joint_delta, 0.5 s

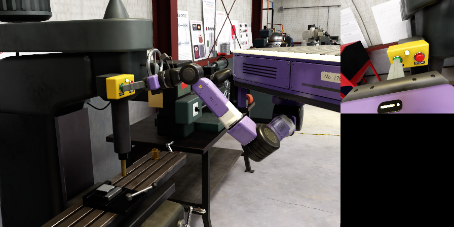R joints -132 84 44 91 104 59 -5, 369 702 522, 60 77 -21, 79 -62 0, 0. Torso joints 377. Camera -884 973 720, 92 -33 -23, -34 -94 -3

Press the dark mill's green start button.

R465485499539486500495500 T505
